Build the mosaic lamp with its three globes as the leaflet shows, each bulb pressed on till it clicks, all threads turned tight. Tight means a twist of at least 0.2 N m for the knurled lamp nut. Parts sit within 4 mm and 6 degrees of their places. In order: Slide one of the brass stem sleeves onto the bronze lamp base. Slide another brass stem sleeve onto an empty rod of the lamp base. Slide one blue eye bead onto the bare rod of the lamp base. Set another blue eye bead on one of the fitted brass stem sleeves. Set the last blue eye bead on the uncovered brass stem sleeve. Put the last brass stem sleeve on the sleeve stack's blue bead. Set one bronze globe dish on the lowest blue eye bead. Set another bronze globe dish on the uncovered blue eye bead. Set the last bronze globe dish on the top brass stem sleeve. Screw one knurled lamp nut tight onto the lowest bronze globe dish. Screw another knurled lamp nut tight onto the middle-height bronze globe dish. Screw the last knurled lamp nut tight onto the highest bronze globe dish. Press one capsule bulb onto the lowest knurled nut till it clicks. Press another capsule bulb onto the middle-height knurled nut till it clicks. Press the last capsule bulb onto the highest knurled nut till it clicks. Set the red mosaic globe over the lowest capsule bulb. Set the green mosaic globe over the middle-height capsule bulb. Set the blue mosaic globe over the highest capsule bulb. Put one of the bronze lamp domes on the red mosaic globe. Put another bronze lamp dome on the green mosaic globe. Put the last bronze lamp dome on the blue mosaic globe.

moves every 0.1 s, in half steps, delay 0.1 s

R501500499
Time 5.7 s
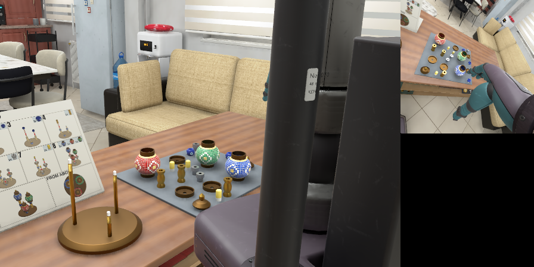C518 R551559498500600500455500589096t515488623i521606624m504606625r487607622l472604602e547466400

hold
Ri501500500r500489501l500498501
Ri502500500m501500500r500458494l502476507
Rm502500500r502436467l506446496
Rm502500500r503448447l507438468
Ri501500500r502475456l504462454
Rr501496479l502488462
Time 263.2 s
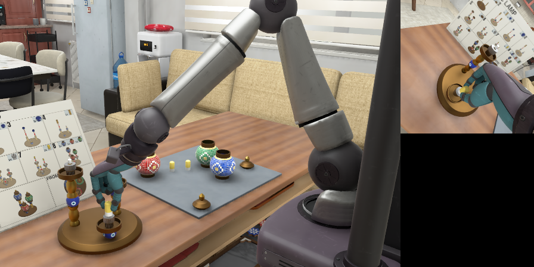C518 R449615462500600500408500540004t515532624i516559625m506544572r490540564l479539558e538503471

Rt503523491i504478491m500500497r500500497l500500498
Rt504533485i506468484m500500497l500500498
R503502500t505534484i507467483m500500497r500500497l500501498
R503508500t504533484m500500497l501501498
R503512500m500500497r500501497l501501498
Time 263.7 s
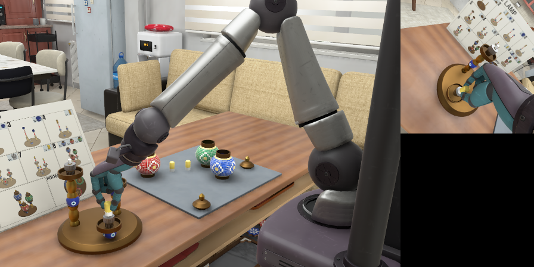C518 R449615462500600500408500540002t515534624i516559625m506544568r490540560l479539555e538503471

R503518500m500500497l500501498
R503524500
R503528500t505533485m500501498r500501498l500501499
R504528501
hold
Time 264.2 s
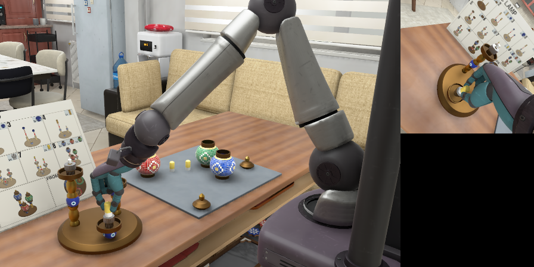C518 R449616462499600500408499540002t514534624i516559625m507544564r490541557l479541552e537503471

R503520500t505533485m500500499r500501499l500500499
R503506500
R503496500
R503488500
R503486500
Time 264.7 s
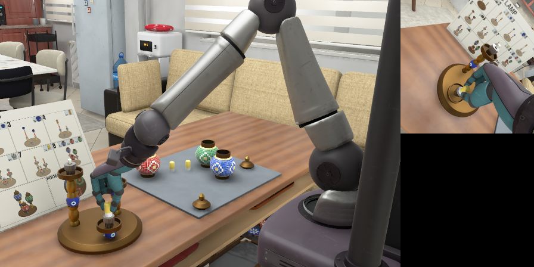C518 R449616462500600500408500540003t514534624i516559625m507545563r490542556l478541551e537503471

R503486500
hold
hold
hold
Rt503526489i505474488
Rt501509497i502491497
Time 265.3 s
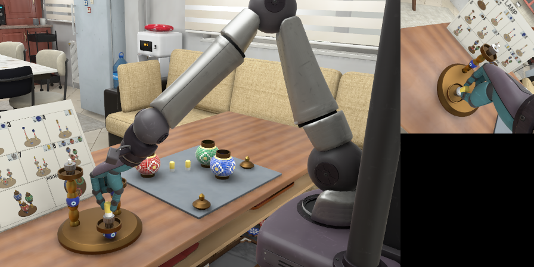C518 R449615462500600500408501540003t514534624i516559625m507545563r490542556l478541551e538503470

Rt500499500i500501500
R503488500t500497500i499503500
R504486501t500496500i499505500
R504478501t501499500i500502500m500500502r500499502l500499501
R503448503t501494500i500507500r500498503e533490504
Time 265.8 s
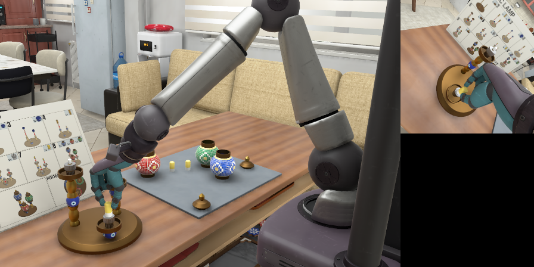C518 R449613462500600500408500540009t514530624i515563626m507545563r490542556l478541551e539502470

R504420510m500499507r500499506l501498505e550482503
R511408535500502500500m500499504r500499504e565480504
R521416565m500497505l500499503e569480509
R529446594499504499500m500499504r500500502l500501503
R535476614500504500500r500500502l500500503
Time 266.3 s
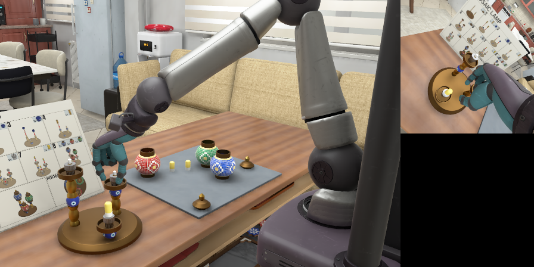C518 R451598468500600500409500541016t515525624i515569626m507542570r490540562l478539555e550499471

R536498624500506500500
R538510628500506500500m500501502r500500502l500500502
R536514629500508500500r500500502e529516550
R536516629500508500500l500500501
R539516629500508500500r500500502
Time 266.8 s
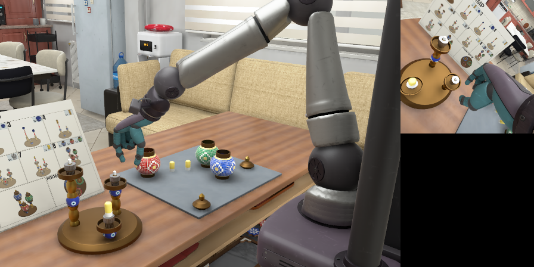C518 R457598494501600500411501545017t515524624i515569626m507543573r490540565l478540559e558499478

R539516629500508500500m499500501
R538516628500508500500
R538516628501508501500
R538518628501508501500e529538565
R538516628501508501500
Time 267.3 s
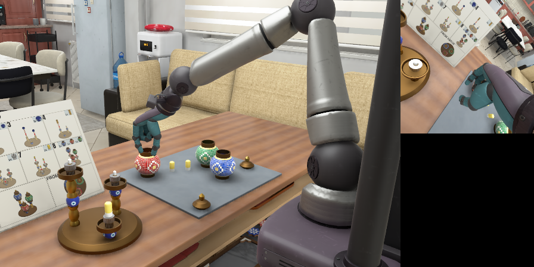C518 R464601518501600499413501549017t515524624i515569626m506543574r490540566l478539559e563505490

R538516628500508500500
R536516629500508500500
R538518628500508500500
R536520627500508500500e525560563
R536532624e521564562
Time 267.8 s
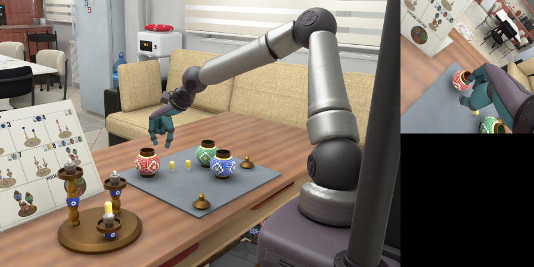C518 R472605548500600499416501554017t515524624i515569626m506543574r490540566l478539559e569514503

R535546614503506500500e514568561
R526570589
R519586560
R510582532500502500500
R506562514
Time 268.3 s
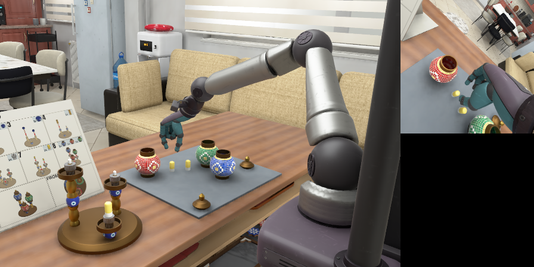C518 R477618568501600499418501557017t515524624i515569626m506543574r490540566l478539559e572528515

R503536503
hold
hold
hold
hold
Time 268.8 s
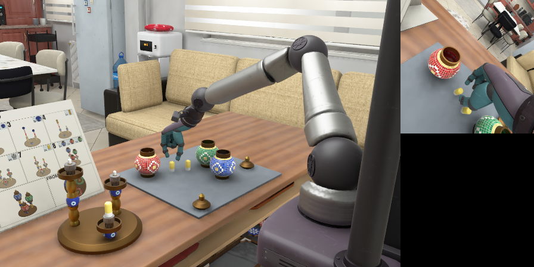C518 R477625569501600499418501557017t515524624i515569626m506543574r490540566l478539559e570532518

hold
hold
hold
R499498499
hold
R500498497
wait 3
R501514499501502501500
R501532499t500504500i500494500
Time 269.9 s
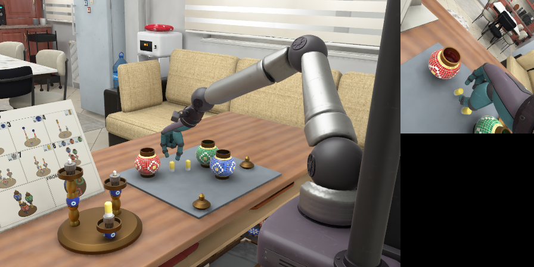C518 R477625569501600499418501557017t515524624i515569626m506543574r490540566l478539559e570531518

R501542499
R501540499503500500500t500504500i500494499
R500526497t500504500i500493499
Rt500504500i500494500
R503504497i500496500
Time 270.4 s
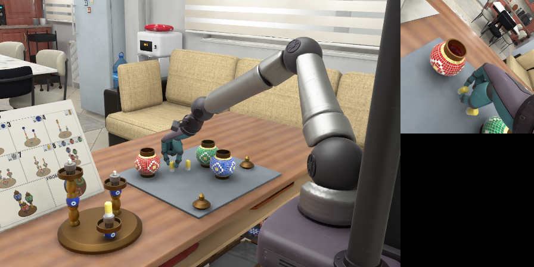C518 R477632569500600501419500558007t515530624i516561625m506543574r490540566l478539559e567533518

Rt500501500i500501500
Rt500503499i501496498r500500499
R501500499t500507498i501491497m500500497r500500497l501500498
Rt501510497i502488496
R501496499t501510497r500500497l501501497
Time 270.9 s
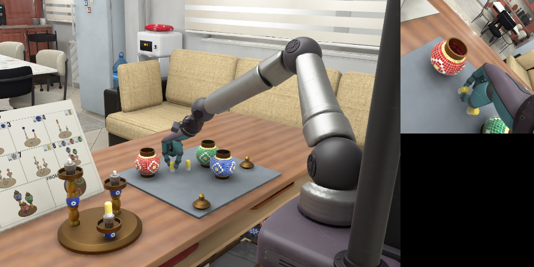C518 R477632569500600501419500558005t515531624i516559625m506543573r490540565l479539558e567533518

R501488499t501511497m501500497r500500497
R500472497m501500497l500500498
R498442493m500500497r500500497l500500498
R494416483m500500497l500500498e522468480
R485402461500498500500m500500497r499500497l500501498e518454467
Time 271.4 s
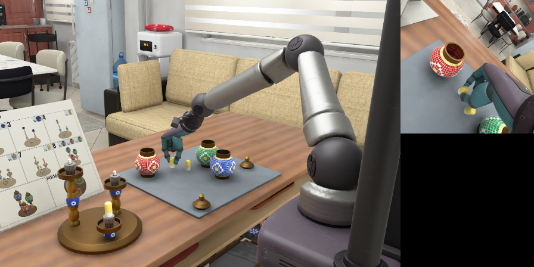C518 R477627568500600501419500558004t515532624i516558625m506544569r491540561l479540555e568531517

R478406434e506446459
R467422410500494500500m500500497r500501497l500501498e491438449
R460442392500494500500e481440445
R457456383500492500500e472444445
R455462379500492500500t502510497m500501498r499501499l500501499
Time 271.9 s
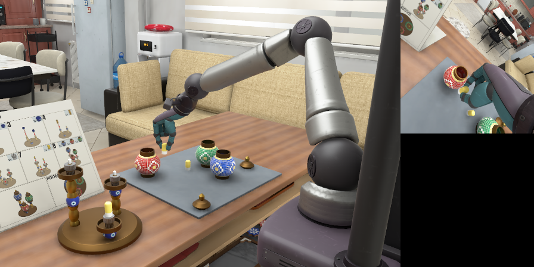C518 R471610553500600501417499556004t515532624i516558625m507544565r490541557l478541552e569520508

R455464379500492500500
R455466379497492500500
R455466379499490499500r500502499
R457466381500490500500
R455466379500490500500e475472451
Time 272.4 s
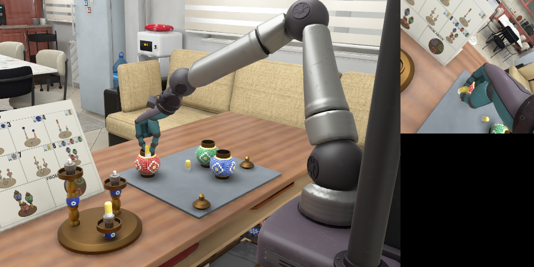C518 R462603528500600501414500550005t516532624i516558625m507545563r490543556l478542551e562509496

R455466379499492501500e475476454
R455466379497492500500e474478455
R455466382500492500500e471480455
R457470383500494500500e470484457
R461480393500494500500
